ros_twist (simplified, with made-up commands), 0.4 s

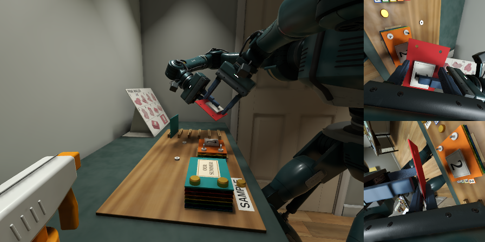R 364 -170 818, -61 50 -62, 47 -40 -79, 8. L 374 -132 831, 47 -39 -79, 61 -50 61, 67. Base. Camera 578 390 887, -17 -96 -21, -98 17 0

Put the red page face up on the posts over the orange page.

right_twist: {linear: {x: 0.000, y: 0.000, z: 0.000}, angular: {x: 0.00, y: 0.00, z: 0.00}}
right_gripper: {position: 0.000}
left_twist: {linear: {x: 0.011, y: -0.009, z: -0.016}, angular: {x: 0.00, y: 0.00, z: 0.00}}
left_gripper: {position: 0.067}
cmd_vel: {linear: {x: 0.000, y: 0.000}, angular: {z: 0.000}}
